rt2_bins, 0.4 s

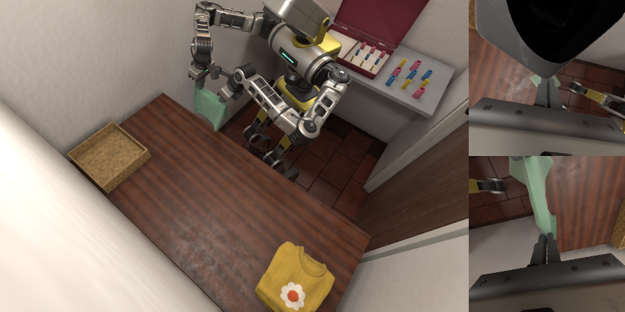R 466 -139 1040, 8 -13 -99, 94 33 4, 4. L 426 -21 1040, 19 -42 -89, -94 -33 -4, 2. Base. Camera 803 610 1811, -30 -41 -86, -84 54 3

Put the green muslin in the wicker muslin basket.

0 143 86 114 120 133 123 241 144 86 115 121 135 123 255 128 128 128
